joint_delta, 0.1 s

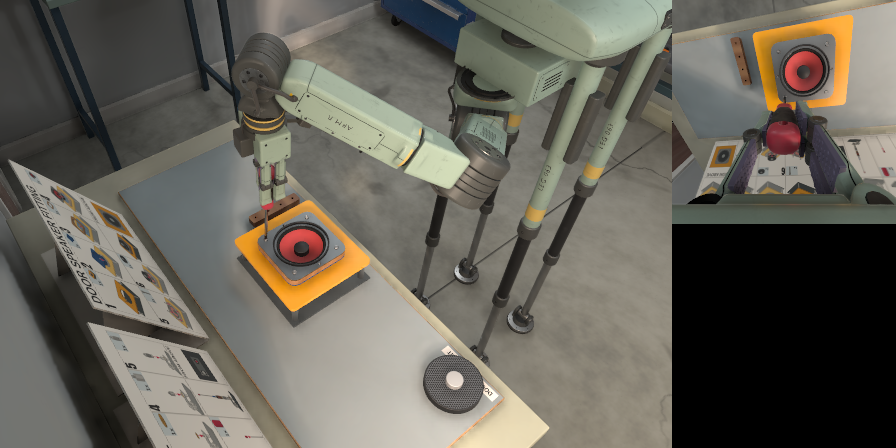R joints -41 112 65 80 68 112 138, 734 -44 241, 2 -8 -100, 14 99 -7, 28. Torso joints 606. Base. Camera 1056 568 921, -40 -52 -75, -79 61 0

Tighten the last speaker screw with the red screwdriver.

R505492494500511509620491 B500500500
